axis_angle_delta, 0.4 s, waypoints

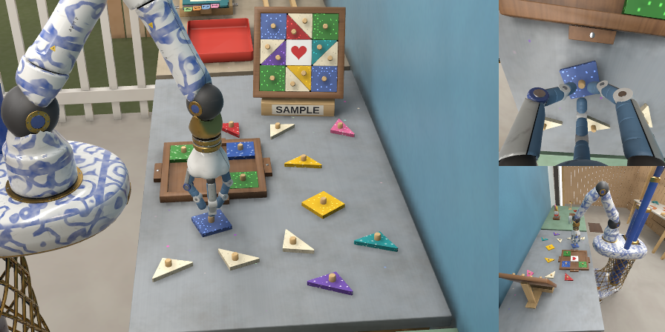R 406 -17 52, -1 0 -100, 91 -41 -1, 21, tips 0 -19 147, 16 9 147, -16 9 147. Base. Camera 432 -1361 991, 4 85 -53, 100 -6 -2

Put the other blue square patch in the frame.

position: 0.0 -0.1 -1.9; gripper: 1.8; thumb: 0.0 0.3 0.0; index: -0.3 -0.2 0.0; middle: 0.3 -0.1 0.0
base: 0.0 0.0 0.0
